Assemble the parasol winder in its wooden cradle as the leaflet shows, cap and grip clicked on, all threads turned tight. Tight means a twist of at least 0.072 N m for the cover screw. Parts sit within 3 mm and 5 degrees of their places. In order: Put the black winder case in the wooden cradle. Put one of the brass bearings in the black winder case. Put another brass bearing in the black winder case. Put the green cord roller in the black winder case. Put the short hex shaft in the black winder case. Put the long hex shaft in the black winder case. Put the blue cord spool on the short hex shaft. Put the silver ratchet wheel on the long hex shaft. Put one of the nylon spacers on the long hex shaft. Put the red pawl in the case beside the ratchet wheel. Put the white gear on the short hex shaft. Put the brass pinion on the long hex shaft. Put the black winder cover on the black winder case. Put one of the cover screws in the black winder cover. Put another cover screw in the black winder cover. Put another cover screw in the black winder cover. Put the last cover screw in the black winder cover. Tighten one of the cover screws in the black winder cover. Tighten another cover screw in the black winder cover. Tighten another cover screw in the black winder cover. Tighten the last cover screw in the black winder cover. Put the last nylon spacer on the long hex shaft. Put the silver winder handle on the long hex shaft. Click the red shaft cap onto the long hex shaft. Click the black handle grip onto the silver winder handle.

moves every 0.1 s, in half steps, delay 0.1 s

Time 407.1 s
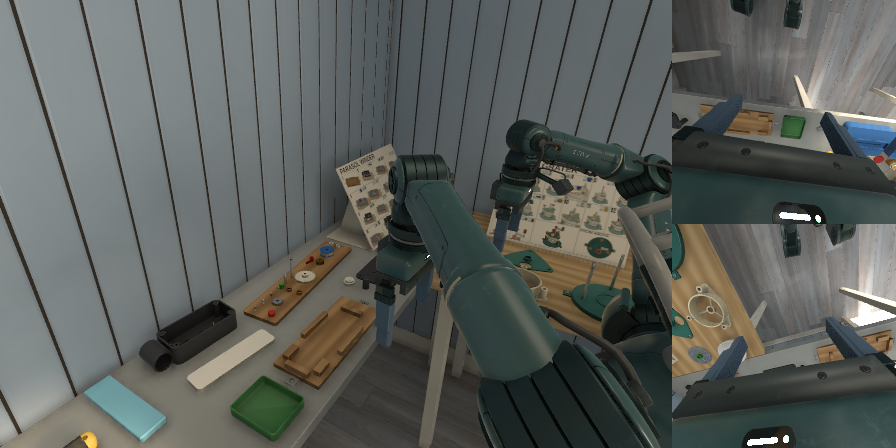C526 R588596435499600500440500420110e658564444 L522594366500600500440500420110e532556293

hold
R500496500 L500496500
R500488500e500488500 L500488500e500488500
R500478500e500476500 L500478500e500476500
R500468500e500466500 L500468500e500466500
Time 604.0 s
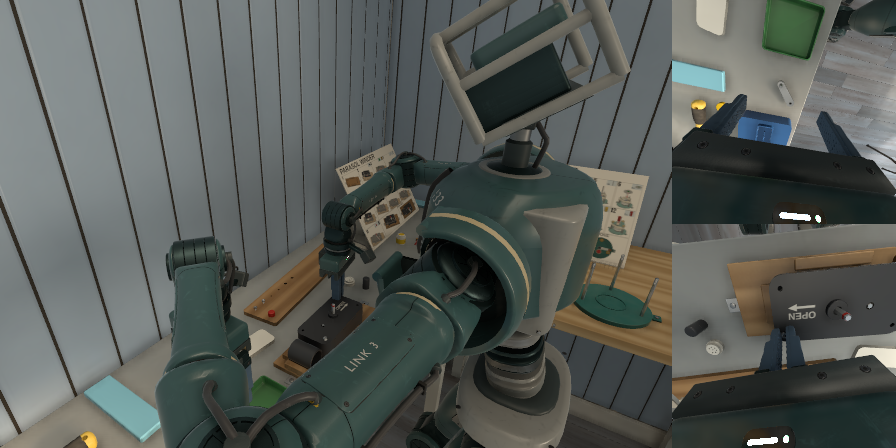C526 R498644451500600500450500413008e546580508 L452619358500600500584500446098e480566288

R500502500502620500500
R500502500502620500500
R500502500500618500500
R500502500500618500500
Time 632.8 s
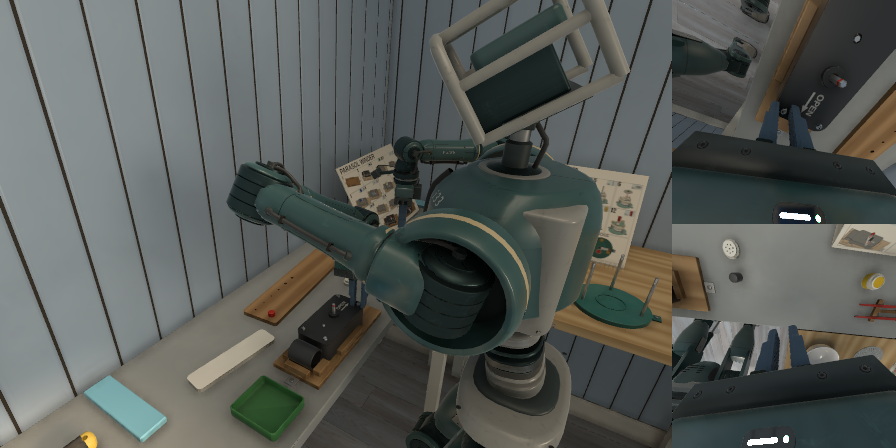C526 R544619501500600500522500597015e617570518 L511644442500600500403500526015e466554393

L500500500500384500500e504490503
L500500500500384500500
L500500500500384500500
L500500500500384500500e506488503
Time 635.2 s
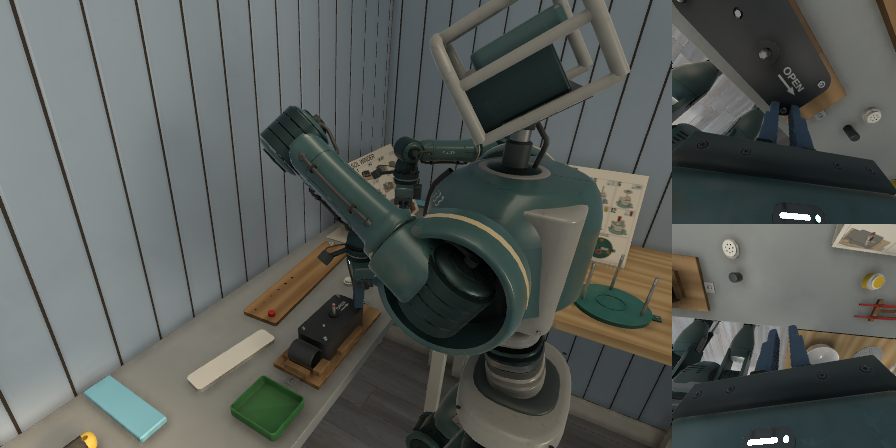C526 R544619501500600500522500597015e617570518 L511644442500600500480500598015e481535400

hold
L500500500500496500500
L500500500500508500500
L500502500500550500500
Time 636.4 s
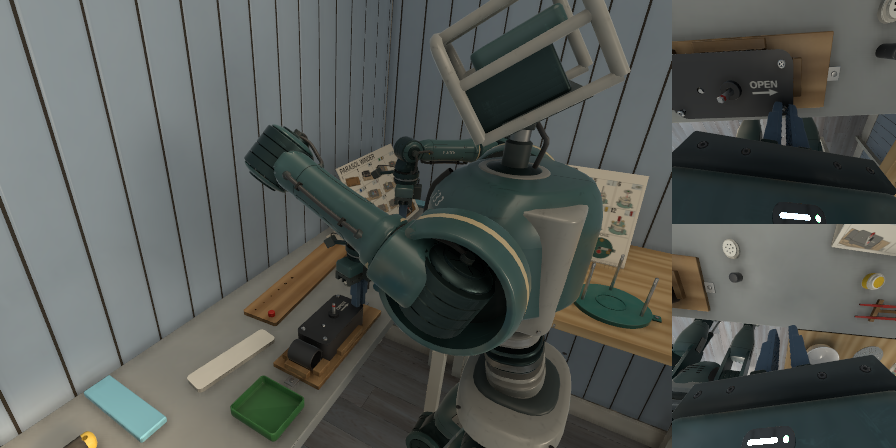C526 R544619501500600500522500597015e617570518 L511644442500600500582500557007e473542397

L500502500500620500500
L500502500500620500500
L500502498500620500500
L500502498498620500500
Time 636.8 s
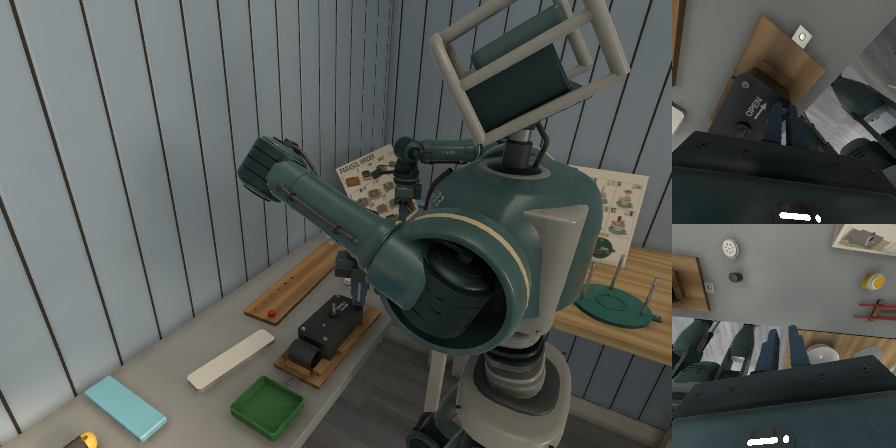C526 R544619501500600500522500597015e617570518 L511644442500600500596500472007e471546395

L500502500498620500500e492514497
L500502500500620500500
L500502500500620500500
L500502500500620500500e493510495
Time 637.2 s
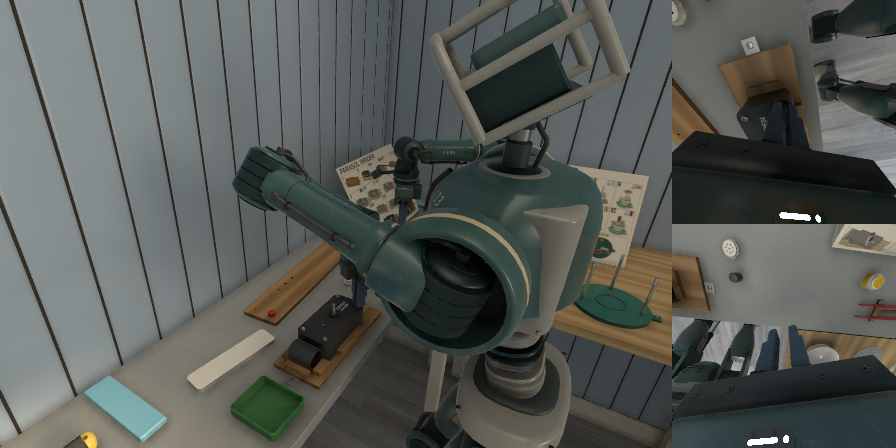C526 R544619501500600500522500597015e617570518 L512644442500600500539500408007e469549394

L500502500498620500500
L500502500498620500500
L500502500500620500500e496508497
L500502500500620500500
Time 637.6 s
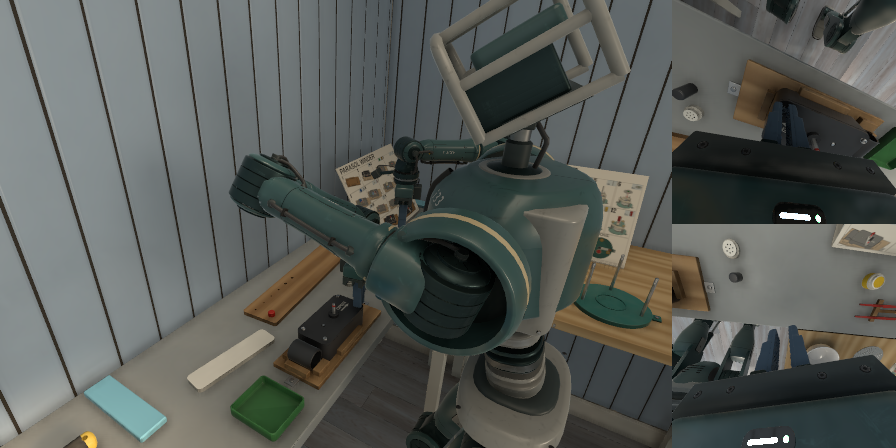C526 R544619501500600500522500597015e617570518 L512644442500600500453500412007e467552393

L500502500500620500500
L500502500498622500500
L500502500498620500500e498506500
L500502500500620500500
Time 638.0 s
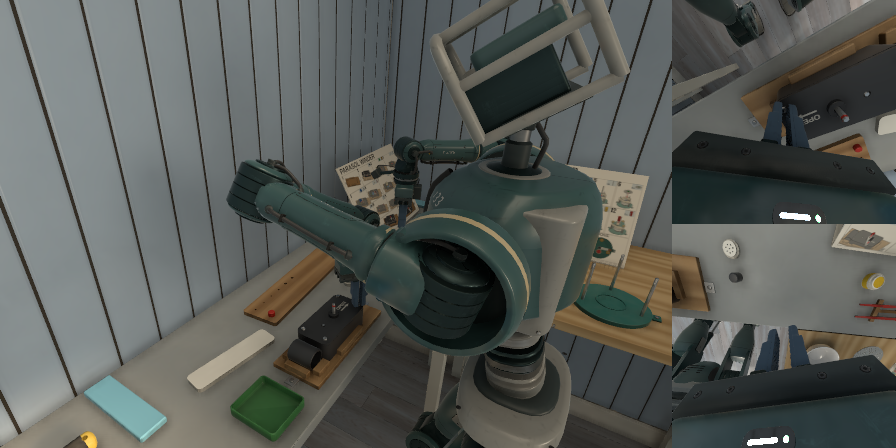C526 R544619501500600500522500597015e617570518 L511644442500600500402500482007e466554393

L502502500500612500500
L502502500500572500500
hold
hold
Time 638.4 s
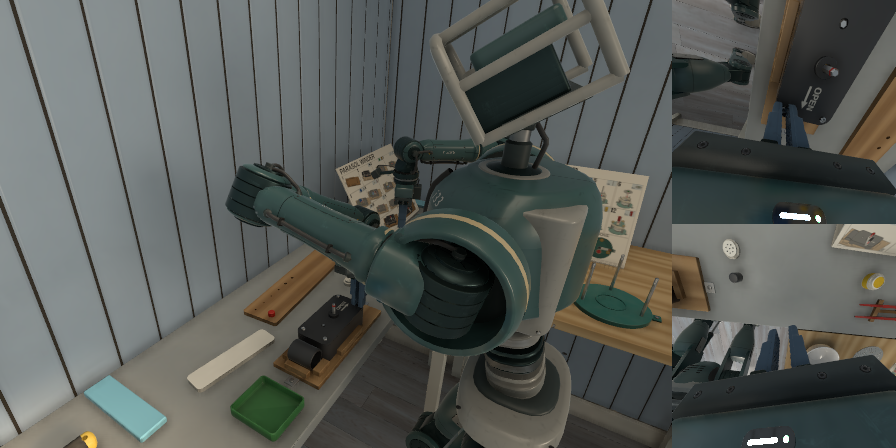C526 R544619501500600500522500597015e617570518 L511644442500600500415500553007e466555392

hold
hold
L502500500500500498510
L502500500500500498507
hold
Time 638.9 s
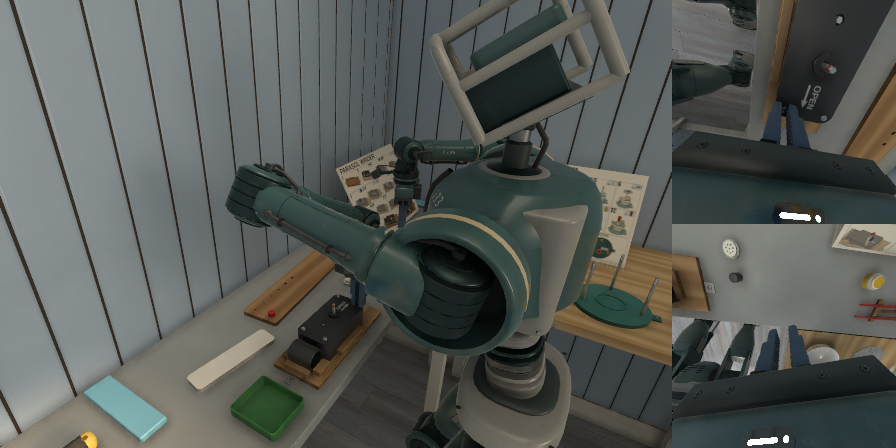C526 R544619501500600500522500597015e617570518 L511644442500600500416500555013e466555392

hold
L500500500500492500500
L500500500500450500500e505490505
L500500500500406500500
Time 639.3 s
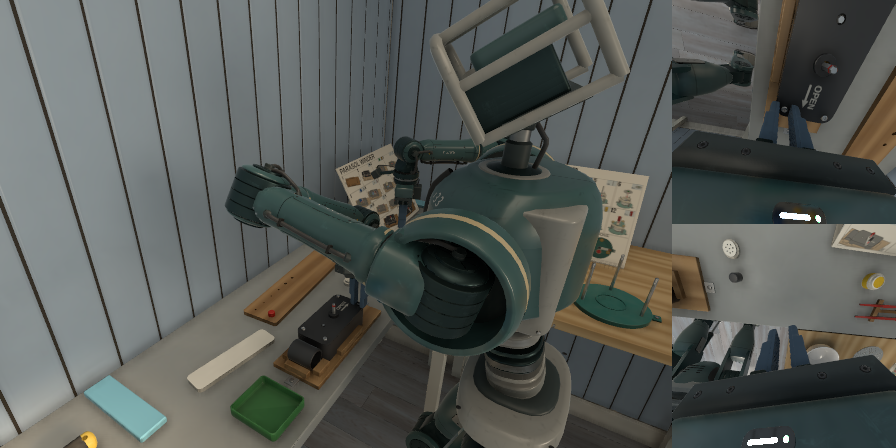C526 R544619501500600500522500597015e617570518 L512644442500600500415500553014e466555392

L500500500500384500500
L500500500500378500500
L500500500500380500500e507490505
L500500500500380500500
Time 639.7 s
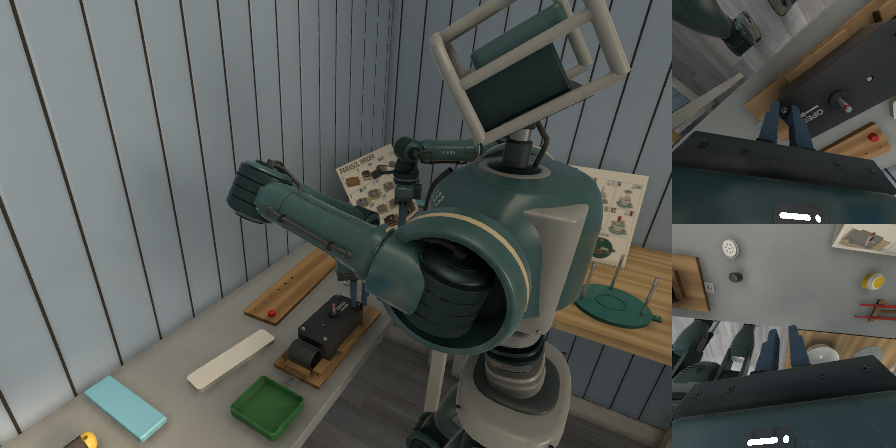C526 R544619501500600500522500597015e617570518 L512644442500600500402500478014e466553393

L500500500500380500500
L500500500500378500500
L500500500500380500500e507488505
L500500502500380500500
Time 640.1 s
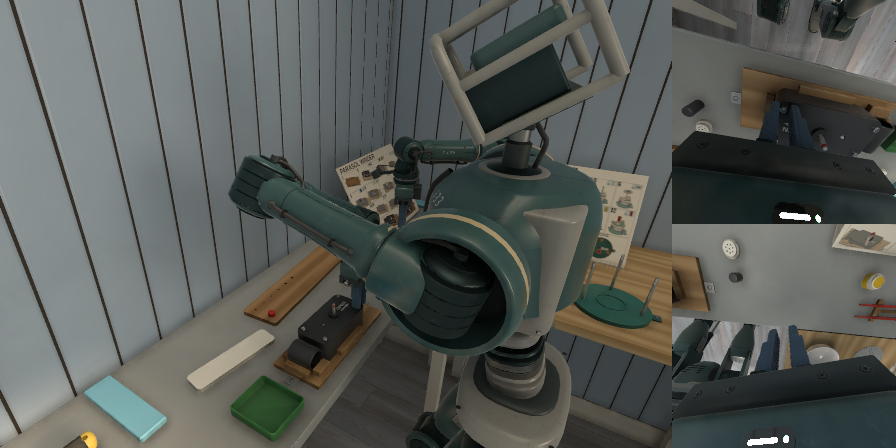C526 R544619501500600500522500597015e617570518 L512644442500600500456500410014e467552393

L500500502502380500500
L500500500502380500500
L500500498500380500500e509484506
L500500500500380500500
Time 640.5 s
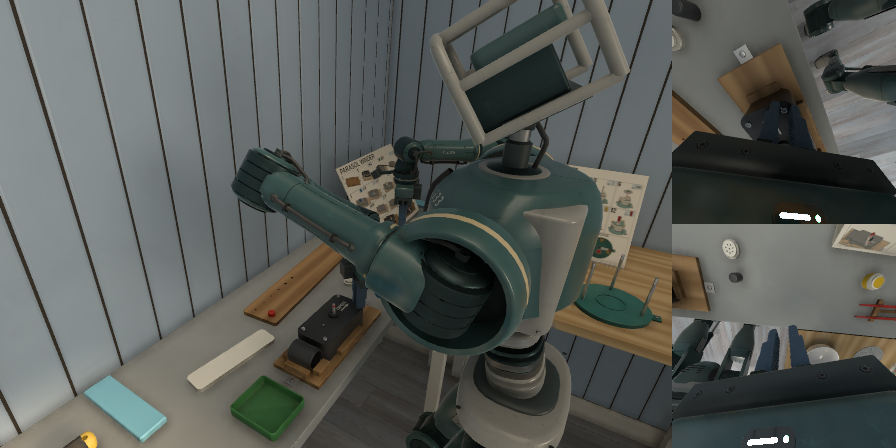C526 R544619501500600500522500597015e617570518 L512644442500600500542500409014e469549394

L500500502500380500500
L498500500500380500500
L500500500500378500500e513480506
L500500500500380500500
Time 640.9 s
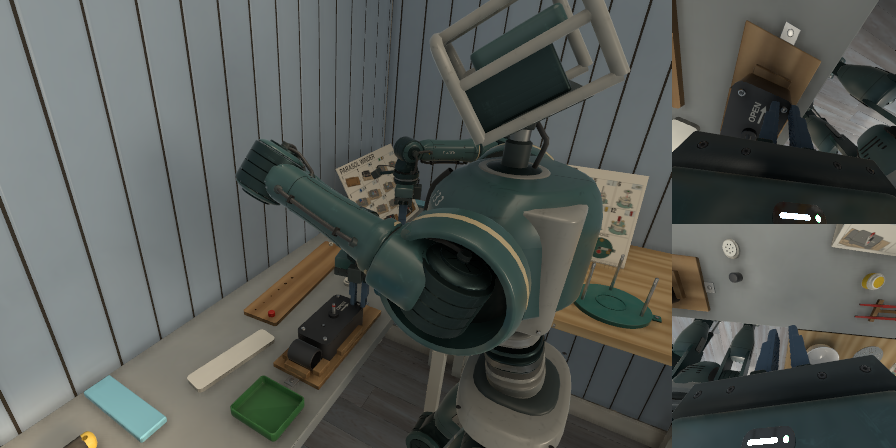C526 R544619501500600500522500597015e617570518 L511644442500600500597500475014e470546395

L500498500500380500500
L500500500502380500500
L500500500502380500500
L500500500500380500500e522476512
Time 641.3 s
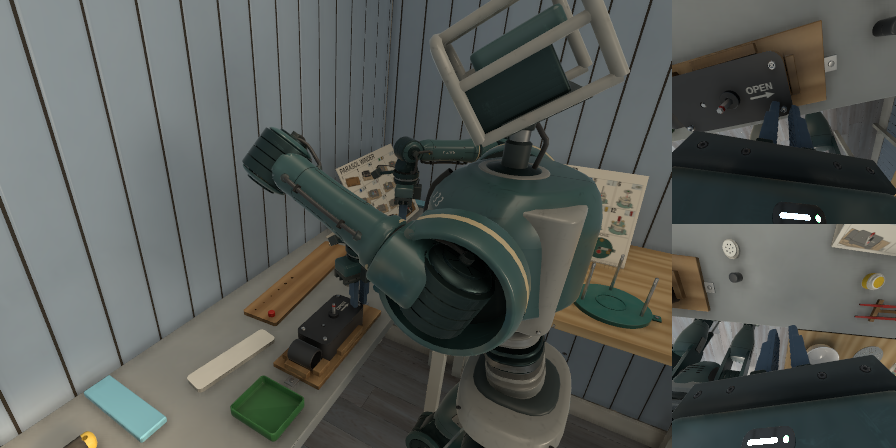C526 R544619501500600500522500597015e617570518 L511644442500600500580500560014e474542397

L500500500500380500500
L500500500500378500500
L502500500500380500500
L500500500500388500486
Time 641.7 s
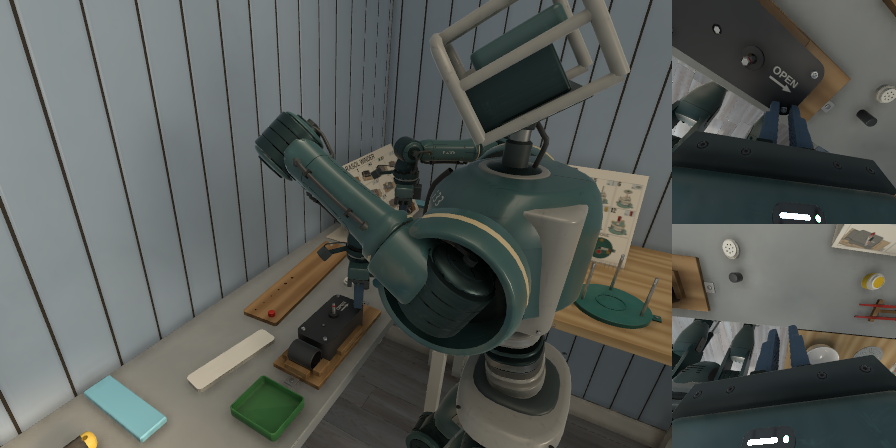C526 R544619501500600500522500597015e617570518 L512644442500600500504500600014e478537399

L500500500500430500500
L500500500500474500500
L500500500
L500500500500508500500
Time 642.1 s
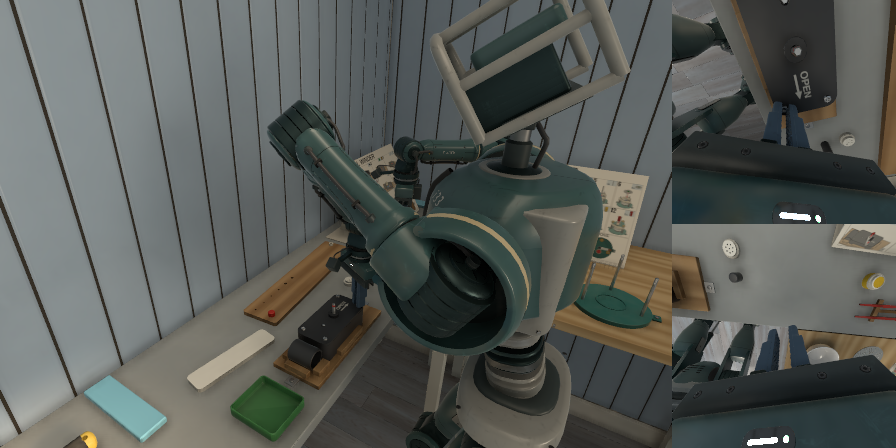C526 R544619501500600500522500597015e617570518 L511644442500600500452500588008e482533401

L500500500500550500500
L500500500500594500500
L500500500500616500500
L500500500498620500500
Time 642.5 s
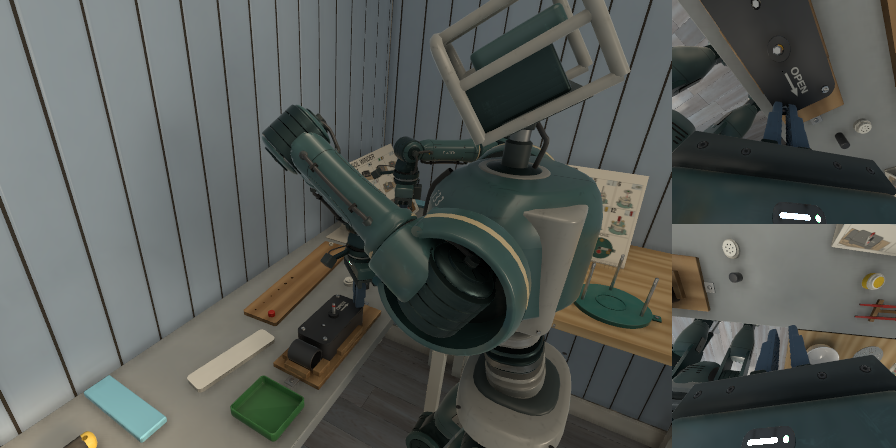C526 R544619501500600500522500597015e617570518 L511644442500600500485500599007e480536399

L500500500498620500500
L500500500500620500500
L500500500500620500500e483518491
L500500500500620500500
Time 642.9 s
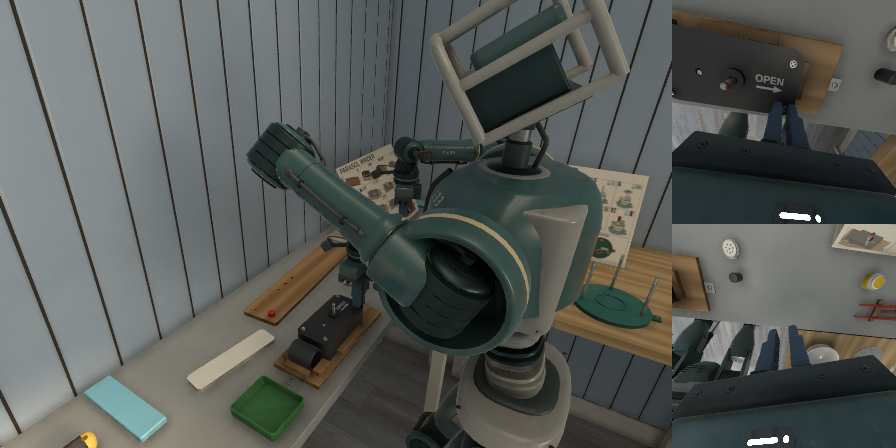C526 R544619501500600500522500597015e617570518 L511644442500600500568500574007e474541397

L500500500498620500500
L500500500498620500500
L502502500500620500500e489516494
L502502500500620500500
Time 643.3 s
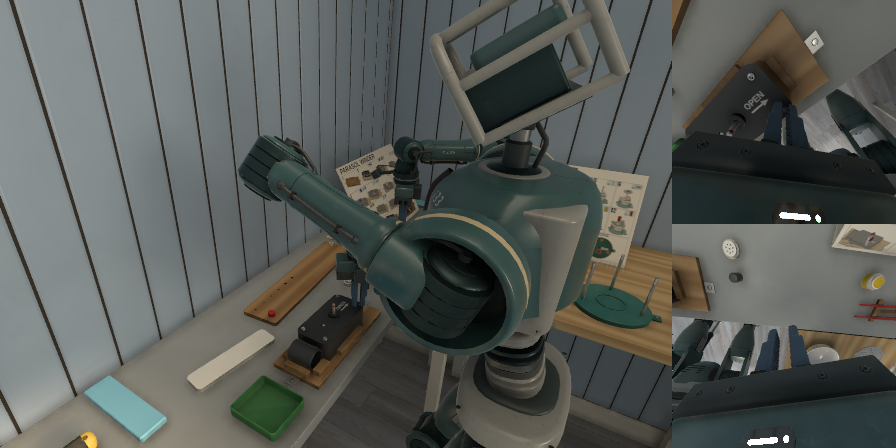C526 R544619501500600500522500597015e617570518 L511644442500600500600500494007e471546396

L502502500498620498500
L500502500498622498500e491514494
L500502500500620500500
L500502500500620500500
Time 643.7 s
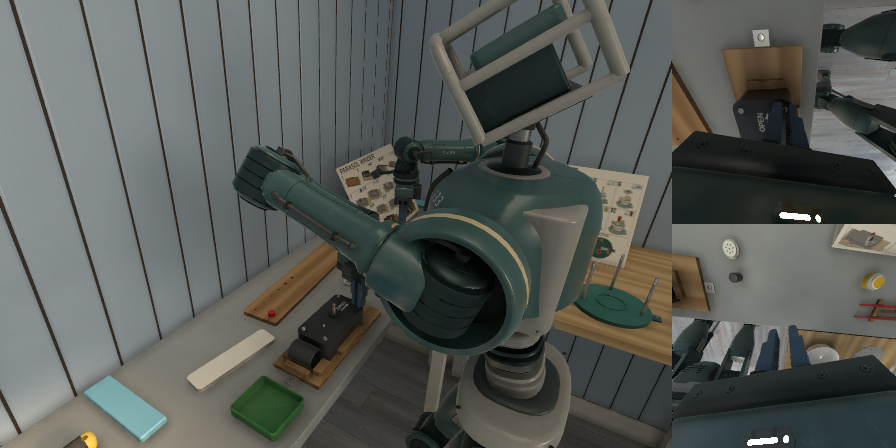C526 R544619501500600500522500597015e617570518 L511644442500600500558500418007e469549394

L500502500500622500500
L500502498500622500500e496510497
L500502498498620500500
L500502498498620500500
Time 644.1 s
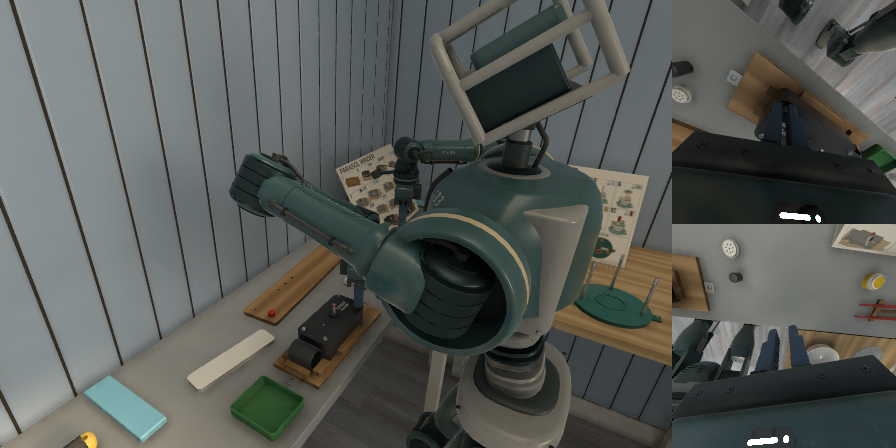C526 R544619501500600500522500597015e617570518 L511644442500600501472501404007e468551393

L500502498498620500500
L500502498498620500500e498506500
L500502498498620500500
L500502498500620500500
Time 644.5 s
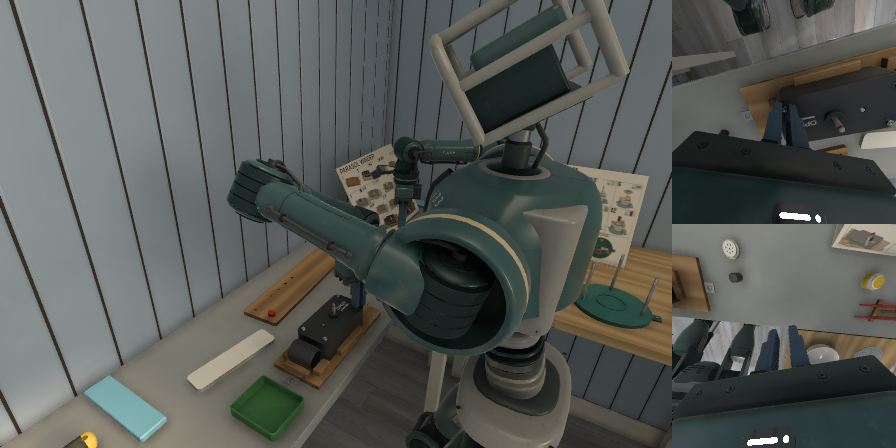C526 R544619501500600500522500597015e617570518 L511644442500600500408500460007e467553393

L500502498500622500500
L500502498498612500500e498504500
L500502498498572500500
L500502498500528500500
